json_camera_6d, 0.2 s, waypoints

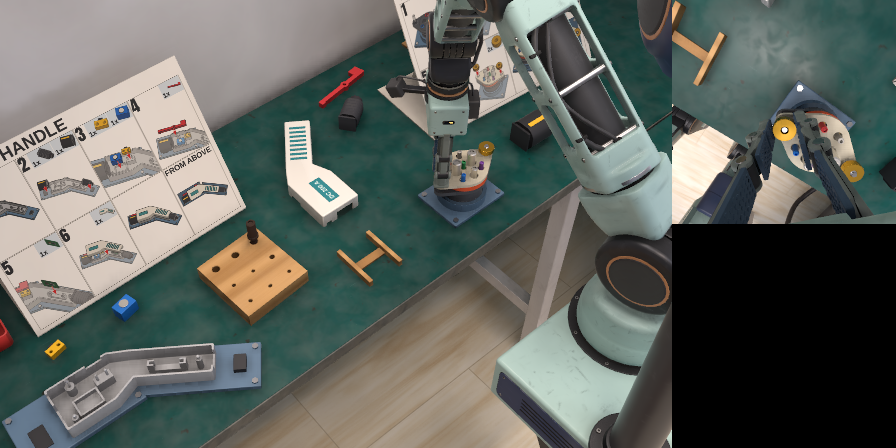R 179 -93 1392, 4 64 76, 2 -76 64, 26. Base. Camera 1116, -4 -65 -76
{"arm": {"position": [0.179, -0.093, 1.392], "rotation": [-0.999, 0.016, 0.042, 0.015, -0.764, 0.645], "gripper": 0.026}, "base": [0.000, 0.000, 0.000]}

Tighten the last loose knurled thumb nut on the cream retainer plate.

{"arm": {"position": [0.180, -0.092, 1.391], "rotation": [-0.993, 0.108, -0.038, -0.107, -0.756, 0.646], "gripper": 0.041}, "base": [0.000, 0.000, 0.000]}
